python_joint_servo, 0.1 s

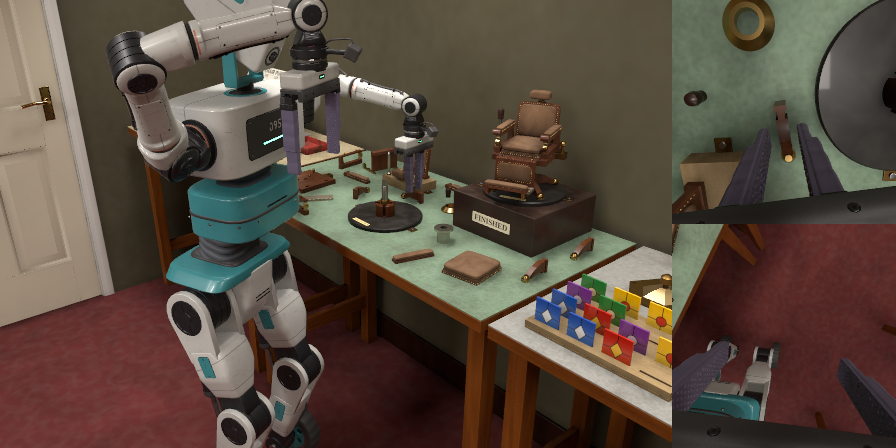R joints 153 37 -122 94 -43 99 -133, 388 -208 390, 0 0 -100, 0 -100 0, 128. L joints 86 111 -97 110 88 -79 -19, 254 564 50, 1 0 -100, -30 -95 0, 32. Torso joints 386. Base. Camera 1017 -1180 753, -47 78 -40, 86 50 -4
right.servo_j([2.667, 0.643, -2.126, 1.641, -0.746, 1.732, -2.321])
right.gripper.move(0.128)
left.servo_j([1.503, 1.936, -1.695, 1.915, 1.529, -1.381, -0.325])
left.gripper.move(0.032)
torso.move(0.386)
base.move(0.000, 0.000, 0.000)

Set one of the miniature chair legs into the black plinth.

left.servo_j([1.484, 1.924, -1.736, 1.905, 1.516, -1.323, -0.320])
